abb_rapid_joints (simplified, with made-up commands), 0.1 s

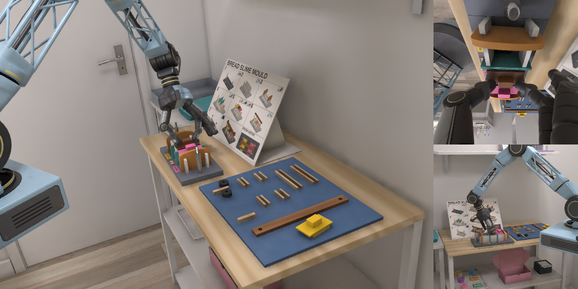R joints -4 46 7 95 -29 62 62, 702 3 98, -24 -38 -89, 84 -55 2, 38, tips 0 -32 175, 30 95 176, 0 29 178, -30 94 177. Torso joints 495. Camera -215 -858 633, 71 57 -42, 58 -81 -11
MoveAbsJ [-3.6,46.0,7.3,94.5,-28.9,61.8,61.9], v10, fine, tool0;
g_MoveTo 37.9;
Set_thumb [0.0,-32.1,175.4];
Set_index [30.3,94.5,176.5];
Set_middle [0.0,29.1,177.7];
Set_ring [-30.3,94.4,176.6];
Set_torso [495.1];

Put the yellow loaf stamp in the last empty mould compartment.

MoveAbsJ [-3.3,44.7,7.4,94.8,-28.5,62.7,61.2], v60, fine, tool0;
g_MoveTo 39.2;
Set_thumb [0.0,-33.0,175.3];
Set_index [30.3,115.6,164.5];
Set_middle [0.0,29.7,177.6];
Set_ring [-30.3,118.1,162.6];
